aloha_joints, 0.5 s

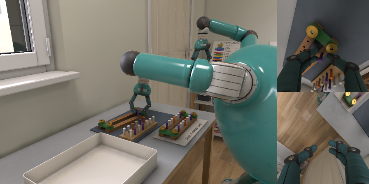R joints 119 112 -59 125 121 -105 0, 349 -348 252, -1 0 -100, 68 74 -1, 29, tips 0 -24 145, 12 23 147, -12 23 147. L joints 123 34 -90 82 -88 89 -78, 542 24 48, 6 21 -98, -88 -45 -15, 23, tips 0 19 145, 12 -21 147, -12 -21 147. Torso joints 357. Base. Camera -55 900 445, 54 -80 -27, -83 -56 -2
[2.152, 0.599, -1.568, 1.438, -1.530, 1.547, -1.360, 0.18, 0.000, 0.019, 0.145, 0.012, -0.021, 0.147, -0.012, -0.021, 0.147, 2.070, 1.949, -1.029, 2.186, 2.114, -1.836, 0.000, 0.23, 0.000, -0.024, 0.145, 0.012, 0.023, 0.147, -0.012, 0.023, 0.147, 0.357, 0.000, 0.000, 0.000]

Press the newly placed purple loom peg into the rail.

[2.126, 0.736, -1.461, 1.471, -1.440, 1.490, -1.464, 0.17, 0.000, 0.019, 0.145, 0.012, -0.019, 0.147, -0.012, -0.019, 0.147, 2.070, 1.949, -1.030, 2.186, 2.113, -1.836, -0.001, 0.23, 0.000, -0.023, 0.145, 0.012, 0.023, 0.147, -0.012, 0.023, 0.147, 0.357, 0.000, 0.000, 0.000]
